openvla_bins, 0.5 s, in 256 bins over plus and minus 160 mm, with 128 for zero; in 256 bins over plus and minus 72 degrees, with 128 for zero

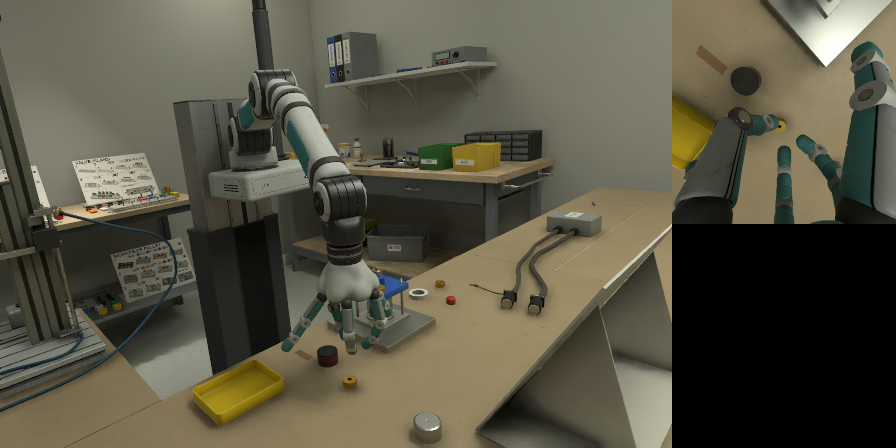R 29 202 763, 9 96 26, 51 18 -84, 32, tips 0 -24 146, 103 -34 137, 14 20 146, -14 20 146, -109 -36 132. Camera 465, -8 -97 -25

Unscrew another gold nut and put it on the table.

141 86 155 140 221 156 52 128 128 128 132 127 125 128 128 128 128 128 128 127 128 127
